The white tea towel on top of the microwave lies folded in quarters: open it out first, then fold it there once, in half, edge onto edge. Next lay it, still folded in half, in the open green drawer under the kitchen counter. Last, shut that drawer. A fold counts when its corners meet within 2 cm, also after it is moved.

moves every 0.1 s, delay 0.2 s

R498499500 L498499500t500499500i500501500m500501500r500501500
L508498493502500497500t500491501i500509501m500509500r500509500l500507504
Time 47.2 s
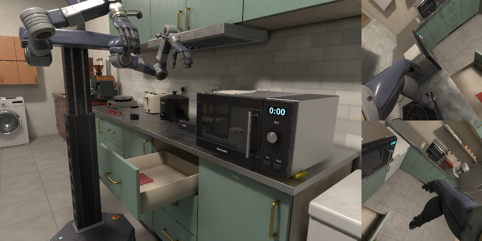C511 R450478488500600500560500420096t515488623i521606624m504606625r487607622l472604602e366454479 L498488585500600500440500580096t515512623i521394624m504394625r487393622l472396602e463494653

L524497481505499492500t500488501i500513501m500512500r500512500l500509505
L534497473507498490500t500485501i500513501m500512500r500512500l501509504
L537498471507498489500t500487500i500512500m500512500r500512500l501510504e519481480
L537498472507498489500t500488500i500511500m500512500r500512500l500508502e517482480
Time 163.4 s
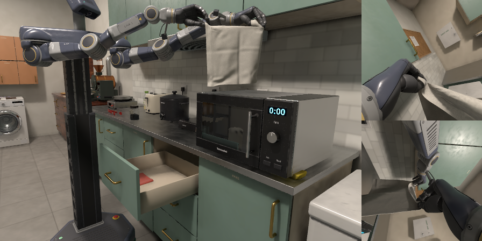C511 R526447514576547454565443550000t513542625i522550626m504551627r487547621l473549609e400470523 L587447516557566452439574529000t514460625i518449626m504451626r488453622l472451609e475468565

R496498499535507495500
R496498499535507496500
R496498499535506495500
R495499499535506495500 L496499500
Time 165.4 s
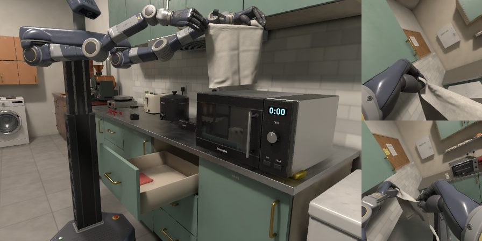C511 R525447513587539532542479412000t513542625i522550626m504551627r487547621l473549609e401473526 L587447516557566452439574529000t514460625i518449626m504451626r488453622l472451609e475468565

R495499500 L496499500
R494499500 L495499500
hold
L496499501
R496499500
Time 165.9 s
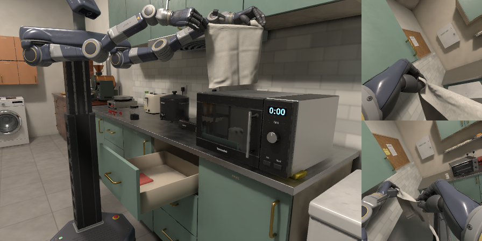C511 R525447513587539532542479412000t513542625i522550626m504551627r487547621l473549609e401474526 L587447516557566452439574529000t514460625i518449626m504451626r488453622l472451609e475468564

hold
hold
hold
hold
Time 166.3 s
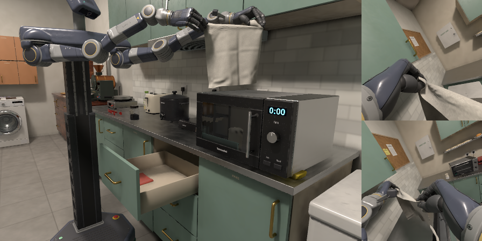C511 R525447513587539532542479412000t513542625i522550626m504551627r487547621l473549609e401474526 L586447516557566452439574529000t514460625i518449626m504451626r488453622l472451609e475469564

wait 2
Le505503508
hold
Le506504510
R497500501 L498502501
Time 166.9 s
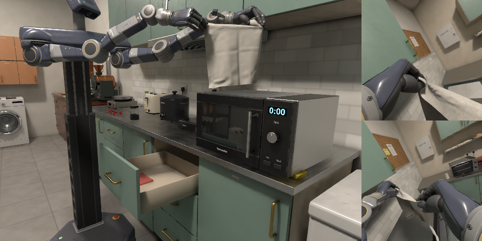C511 R524447513587539532542479412000t513542625i522550626m504551627r487547621l473549609e401474526 L586447516557567452439574529000t514460625i518449626m504451626r488453622l472451609e476469565

R499503503 L499510503e504511507
R501505505 L500516504
R501505505 L501521505
R501508508499499501500 L501520507500500500500
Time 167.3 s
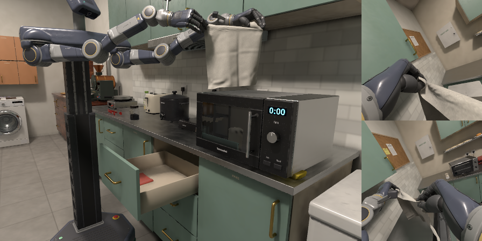C511 R525448514587539532542479412000t513542625i522550626m504551627r487547621l473549609e401474526 L587450516557567452439574529000t514460625i518449626m504451626r488453622l472451609e477473567

R499514514497497504500 L499520513502499502500
R498519521495495507500 L498519519503499503500
R497523526493494508500 L498521523503499503500
R497525528492493508500 L498523526503498504500
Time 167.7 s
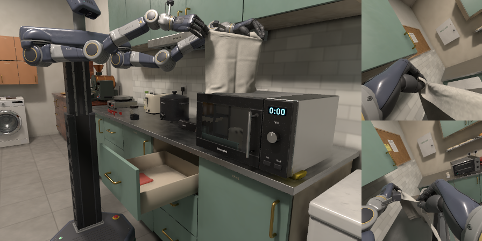C511 R527454518584543533545478414000t513542625i522551626m504551627r487547621l473549609e401475528 L588460521556569454437572530000t514460625i518449626m504451626r488453622l472451609e478481568

R498527529491493508500 L499524527503498505500
R498526528491493507500 L499524526503499505500
R498527528491493506500 L499524525504499504500
R498526528491492504500 L499524526504499504500
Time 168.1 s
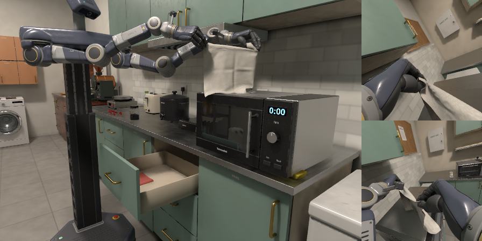C511 R527466531574558534557474422000t513543625i522551626m504551627r487547621l473549609e402478532 L588470532553574458432566532000t514460625i518449626m504451626r488453622l472451609e478489570

R498527528492492504500 L498524526503498505500
R498527528492492504500 L498523526503498505500
R497527528491492502500 L499523526504499504500
R497527528491492501500 L499524525504499504500
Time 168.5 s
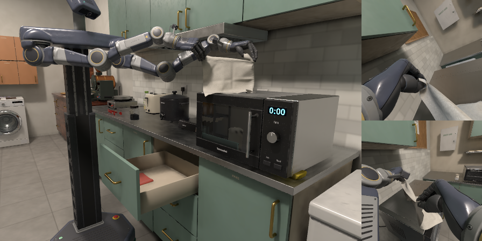C511 R527478543566567534567468433000t513543625i522551626m504551627r487547621l473549609e402483536 L588482544548580463427560533000t514460625i518449626m504451626r488453622l472451609e478495574

R498527528492492500500 L499524525503499505500
R498527528492492499500 L499524525503499505500
R497527528492492499500 L499524526503498504500
R497527528492492497500 L499524525504498504500
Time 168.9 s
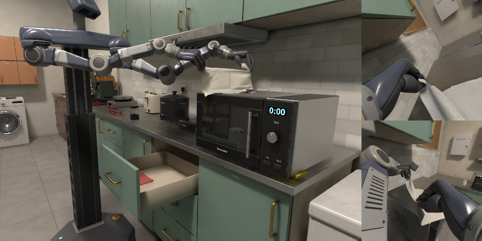C511 R527493557560573532576460448000t513543625i522550626m504551627r487547621l473549609e401490541 L588495557542585469422552535000t514460625i518449626m504451626r488453622l472451609e479501580

R496527528492492494500 L499523526504499504500
R496528527492493492500 L499523525503499504500
R497525524494494490500 L499522523503499504500
R497520520496495489500 L499517518503499504500
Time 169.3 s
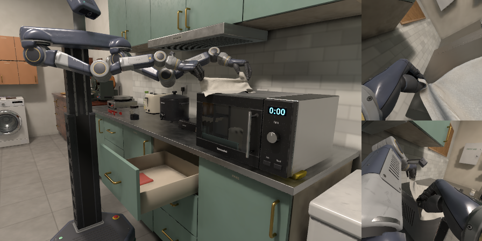C511 R527504568562573530578450461000t513543625i522550626m504551627r487547621l473549609e400496543 L589505567538589473419546536000t514460625i518449626m504451626r488453622l472451609e479503584

R496513514497497490500e497509500 L498511512
R496508508498498492500 L498506508501499501500
R496506504499498492500 L498505506501499501500
R495506506500498494500 L498504505e503500509
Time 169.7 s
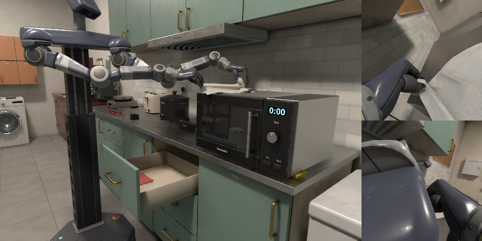C511 R527512576571564530570436470000t513543625i522550626m504551627r487547621l473549609e397503545 L589512575534591477416540536000t514460625i518449626m504451626r488453622l472451609e479505588

hold
L498499502500500500500
R496498500 L498498500
hold
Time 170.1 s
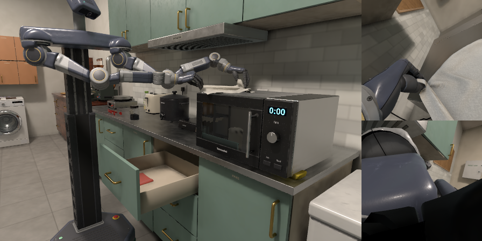C511 R527514578574560531568432471000t513542625i522550626m504551627r487547621l473549609e397505546 L589514576533592477415539536000t515460625i518449626m504451626r488453622l472451609e479506590

hold
hold
R496498499 L499498500
hold
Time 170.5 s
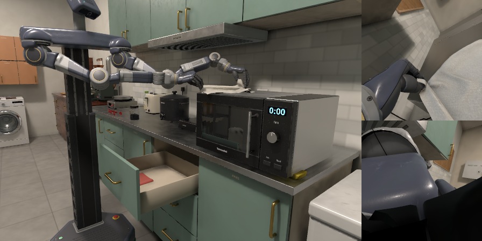C511 R527514578574560531568432471000t513542625i522550626m504551627r487547621l473549609e397505546 L589514576533592478415539536000t515460625i518449626m504451626r488453622l472451609e479506590

R497498499
hold
hold
hold
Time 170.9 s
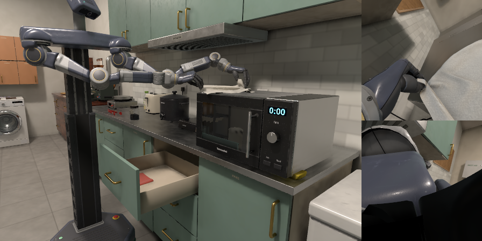C511 R527514578574560531568432471000t513542625i522550626m504551627r487547621l473549609e397505546 L589514576533592477415539536000t515460625i518449626m504451626r488453622l472451609e480505590

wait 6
L498498500
hold
hold
L498499500
hold
hold
R496494495501501503500 L498497497501500499500
R496491493502502506500 L497495495501501498500
R496491493502502508500 L497493493501502498500
